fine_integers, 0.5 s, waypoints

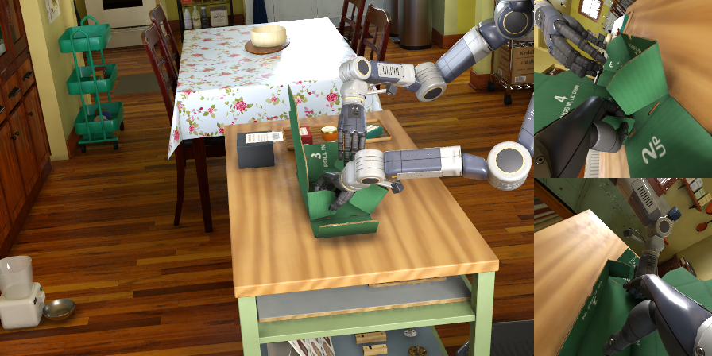R 560 -7 110, 13 0 -99, 6 100 1, 96, tips 14 -12 123, 22 105 124, 4 106 125, -12 106 121, -29 104 102. L 647 135 28, 46 -11 -88, -3 99 -15, 0, tips 21 -55 115, 23 -65 125, 4 -70 125, -12 -71 122, -28 -73 109. Base. Camera 778 1797 866, 1 -91 -40, -100 2 -7
56011,-652,10987,884,30056,95,9600,1449,-1232,12293,2155,10512,12445,447,10583,12533,-1232,10641,12125,-2851,10417,10237,64701,13531,2841,-918,26551,-1844,0,2119,-5535,11474,2296,-6538,12468,410,-7013,12511,-1222,-7107,12157,-2750,-7306,10930,0,0,0

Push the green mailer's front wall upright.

44681,766,6611,-260,29303,7,9600,1463,-1169,12328,2152,10628,12433,490,10518,12563,-1225,10622,12125,-2832,10379,10247,64521,13419,2503,-864,26625,-1774,0,2269,-7021,10464,2093,-4522,11694,407,-7006,12514,-1224,-7090,12154,-2731,-7355,10928,3,18,-1
